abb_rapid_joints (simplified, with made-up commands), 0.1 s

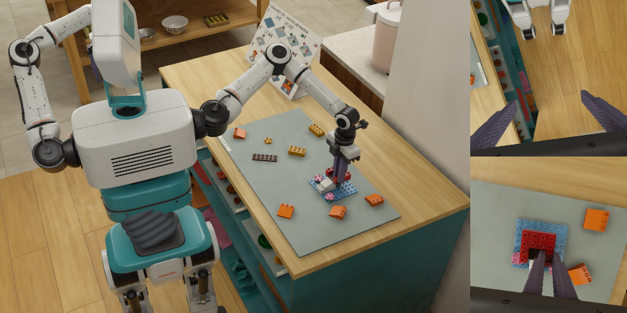R joints 114 55 93 99 79 66 -68, -31 -657 882, 0 0 -100, -99 -14 0, 14. L joints 128 6 -100 72 -53 97 -116, 440 -6 1171, 0 0 -100, 0 100 0, 128. Torso joints 370. Base. Camera -1179 69 2165, 71 -22 -67, -32 -95 -3
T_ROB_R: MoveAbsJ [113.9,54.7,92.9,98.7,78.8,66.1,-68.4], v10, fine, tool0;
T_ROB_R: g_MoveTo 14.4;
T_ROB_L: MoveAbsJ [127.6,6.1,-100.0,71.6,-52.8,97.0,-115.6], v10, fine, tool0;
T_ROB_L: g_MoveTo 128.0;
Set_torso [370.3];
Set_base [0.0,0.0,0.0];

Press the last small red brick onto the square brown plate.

T_ROB_R: MoveAbsJ [113.9,54.9,93.4,98.5,78.9,65.7,-68.4], v20, fine, tool0;
T_ROB_R: g_MoveTo 0.4;
T_ROB_L: MoveAbsJ [127.6,6.0,-100.0,71.5,-52.8,97.0,-115.6], v10, fine, tool0;
Set_base [0.1,0.0,0.0];
